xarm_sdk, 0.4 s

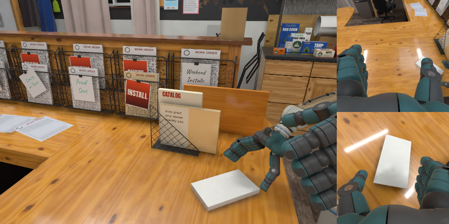R 401 -293 86, 69 -9 -72, 6 -98 18, 145, tips 0 -87 180, 43 84 184, 14 84 184, -14 84 184, -43 84 184. L 652 10 449, 58 -58 -57, -73 -68 -5, 156, tips 0 97 180, 43 -93 183, 14 -93 183, -14 -93 183, -43 -93 183. Camera 1005 197 653, -42 -81 -41, -88 47 0
right.set_servo_cartesian([400.8, -293.4, 85.6, 165.6, -42.4, 13.3])
right.set_gripper_position(787)
right.move_thumb(0.0, -87.0, 180.2)
right.move_index(42.7, 83.7, 183.7)
right.move_middle(14.2, 83.7, 183.7)
right.move_ring(-14.2, 83.7, 183.7)
right.move_little(-42.7, 83.7, 183.7)
left.set_servo_cartesian([651.9, 10.2, 448.7, -175.3, -55.2, -51.0])
left.set_gripper_position(850)
left.move_thumb(0.0, 96.6, 180.2)
left.move_index(42.7, -93.4, 183.4)
left.move_middle(14.2, -93.4, 183.4)
left.move_ring(-14.2, -93.4, 183.4)
left.move_little(-42.7, -93.4, 183.4)

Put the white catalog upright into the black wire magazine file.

right.set_servo_cartesian([401.3, -293.6, 77.2, 165.6, -42.4, 13.3])
right.move_thumb(0.0, -87.1, 180.8)
right.move_index(42.7, 83.7, 183.6)
right.move_middle(14.2, 83.7, 183.6)
right.move_ring(-14.2, 83.7, 183.6)
right.move_little(-42.7, 84.2, 183.9)
left.set_servo_cartesian([651.9, 10.2, 448.6, -175.3, -55.3, -51.0])
